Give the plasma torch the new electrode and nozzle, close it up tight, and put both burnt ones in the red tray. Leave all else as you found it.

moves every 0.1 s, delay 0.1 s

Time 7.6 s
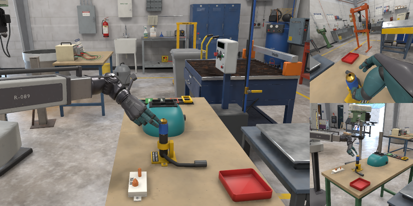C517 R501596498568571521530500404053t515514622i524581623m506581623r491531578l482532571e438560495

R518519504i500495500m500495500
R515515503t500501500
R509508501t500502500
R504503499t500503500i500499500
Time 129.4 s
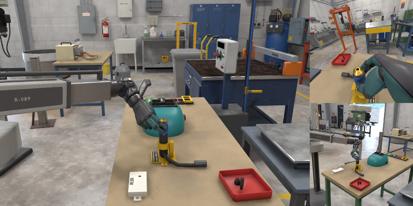C517 R506602500571570499498501400028t509528620i523570623m505571624r492528565l483531557e451565511

Rt516541478m500473487
hold
Rt513532485i497479494m498479491
R501500498499502500500t503512497i499493499m495491498r500500499l500500501
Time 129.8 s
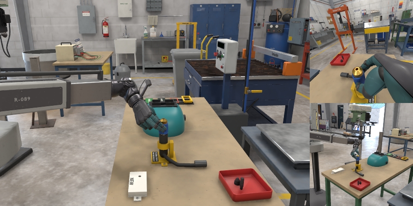C517 R506602500571570498497501400028t511528621i524570623m512571623r492528565l483531557e451565511

Rt498500500i499500500m497500500r500500501l501500500
Rt499500500i499501500m499501500r499500500l501500500
R501501499500501500500m499501500r500500499l501500500
R501501499500500500500t500500499i500501500m499501500r500500499l499500500
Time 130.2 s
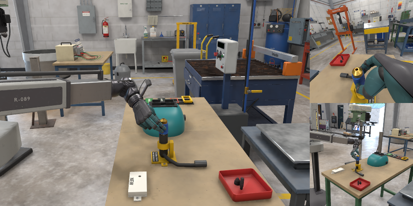C517 R506602500571570497496500400032t510525621i523572623m508572624r492528565l484531556e451565512

R500500498t500498500i500503500m499503500l499500500
R496494499t501493500i500507499m499506499r500500503l500500505
R491487499t504489501i500509500m499508499
R485480500t504488501i500510500m500509499r499502508l500501509
R481475499t503491501i500508500m500508500r499502507l499501506
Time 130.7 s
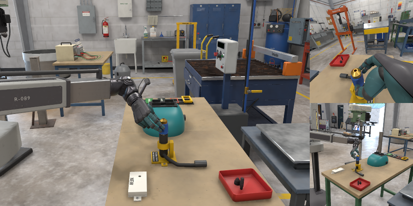C517 R503599500571570497496500400049t512517621i524581623m506580623r492528569l483530560e448562511

R479472497i500504500r499501505
R478470495t501498500i500501500m500501500r500501503l500501502
R477468491i500499500r500501503l500501505
R476466487r500501503l500501505
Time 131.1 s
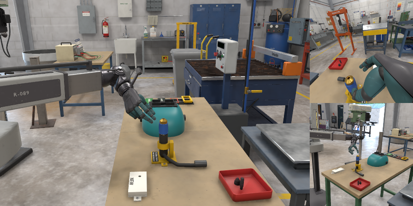C517 R495588499571570497496500400061t514510622i524586623m506586623r491530575l482531566e441554510

R476466485l500501502
R477467485l500500502
R481473488
R487481491
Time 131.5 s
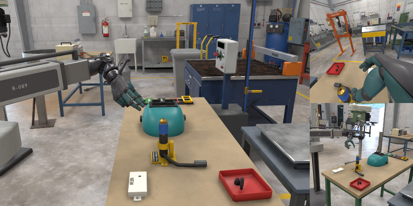C517 R485574494571570498496500400060t515510622i524585623m506585623r491531578l482532570e431542504

R494490495
R499496497
hold
hold
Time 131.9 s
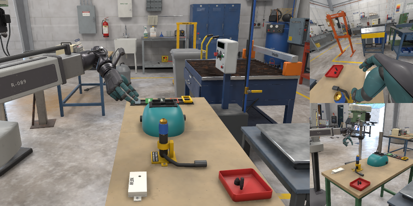C517 R481569492571570497496500400060t515510622i524585623m506585623r491531579l482532571e428538502

hold
hold
hold
hold
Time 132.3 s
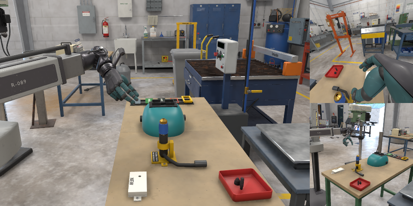C517 R481569492571570497496500400060t515510622i524585623m506585623r491531579l482532571e428538502

hold
hold
hold
hold
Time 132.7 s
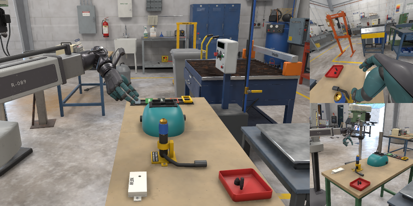C517 R481569492571570497496500400060t515510622i524585623m506585623r491531579l482532571e428538502

done
